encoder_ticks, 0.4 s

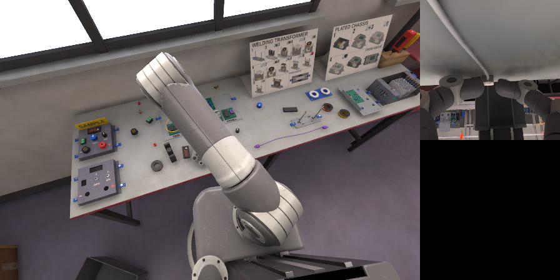R joints -39 61 -27 106 -128 -81 -80, 354 101 12, -69 -12 -71, 10 -99 8, 13, tips 0 -19 158, 30 126 156, 0 17 160, -30 122 159. Torso joints 801. Base. Camera 6 148 853, 49 -7 -87, -13 -99 0
1609,2740,1737,3251,588,1125,1141,13,0,-19,158,30,126,156,0,17,160,-30,122,159,801,0,0,2048

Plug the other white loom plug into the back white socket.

1615,2740,1741,3253,591,1127,1129,19,0,-22,158,30,124,158,0,20,160,-30,125,157,800,0,0,2048
